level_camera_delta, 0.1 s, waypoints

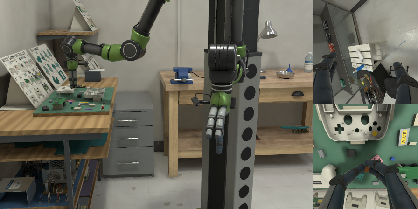R -454 374 1837, -1 100 -1, 15 0 -99, 3, tips 0 -10 146, 12 6 146, -12 13 147. L 161 343 886, -17 81 -56, 25 59 77, 126, tips 0 75 145, 12 -74 147, -12 -74 147. Base. Camera 474, 0 26 97, 100 1 0

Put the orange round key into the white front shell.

R574510523500559499497t500503499i500500501m500496499 L500499500501501500500 B500500500
